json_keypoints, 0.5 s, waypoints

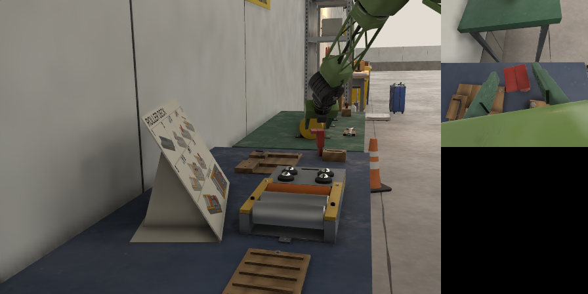R 1116 -348 109, 58 -48 -66, -63 -77 1, 66. Base. Camera 4 896 384, 79 -57 -21, -59 -81 -3
{"arm": {"points": [1046.1, -289.9, 188.0, 1143.1, -314.5, 109.1, 1088.5, -380.9, 109.5]}, "base": [0.0, 0.0, 0.000]}

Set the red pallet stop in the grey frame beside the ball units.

{"arm": {"points": [1047.3, -291.0, 173.6, 1144.5, -315.7, 94.8, 1089.9, -382.1, 95.2]}, "base": [-0.1, 0.0, 0.000]}
